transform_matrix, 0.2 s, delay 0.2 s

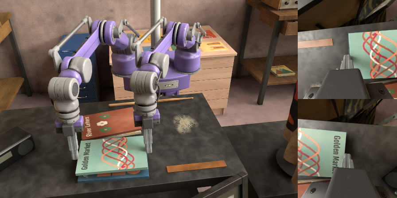R 682 -314 48, 14 -1 -99, 6 -100 2, 0. L 667 -70 48, 17 2 -99, 8 -100 -1, 0. Camera 1355 -79 686, -84 2 -54, 4 100 -3
right matrix: 0.988 0.061 0.139 0.682 0.062 -0.998 -0.007 -0.314 0.138 0.015 -0.990 0.048; gripper: 0.000
left matrix: 0.982 0.077 0.170 0.667 0.074 -0.997 0.023 -0.070 0.171 -0.010 -0.985 0.048; gripper: 0.000

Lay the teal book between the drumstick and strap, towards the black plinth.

right matrix: 0.988 0.066 0.137 0.679 0.065 -0.998 0.010 -0.303 0.137 -0.001 -0.991 0.049
left matrix: 0.982 0.071 0.173 0.664 0.071 -0.997 0.006 -0.073 0.173 0.007 -0.985 0.049
